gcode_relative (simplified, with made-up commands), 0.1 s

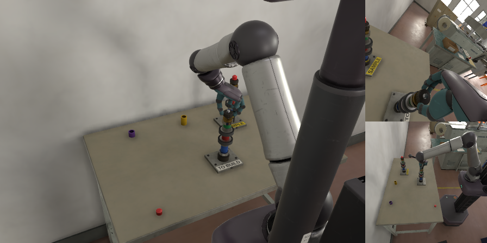R 565 -94 996, 1 1 -100, -28 -96 -1, 30, tips 16 24 124, 24 69 125, 6 69 125, -10 43 56, -22 41 51. Camera -259 401 1605, 77 -30 -57, -35 -94 1

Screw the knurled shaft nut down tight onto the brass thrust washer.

G91 G1 X0.0 Y0.0 Z0.0 A-0.2 B-0.1 C-11.0 S15.1
M100 (thumb) -2.2 -8.1 3.3
M100 (index) 0.0 4.1 1.7
M100 (middle) 0.2 4.6 2.0
